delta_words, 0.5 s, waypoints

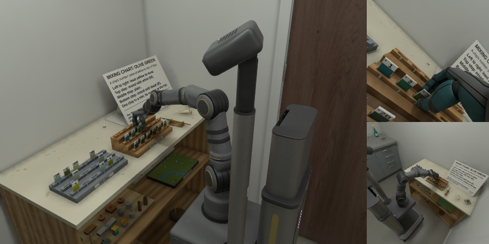R -224 655 1213, -10 99 7, -77 -13 62, 16, tips 13 25 105, 17 54 105, 4 54 105. Base. Camera 1535, -1 46 89, 100 3 0

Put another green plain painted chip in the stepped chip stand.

R left 29 up 72 near 34 tipaway 0 open 1t500500500i500500500m500500500 B500500500
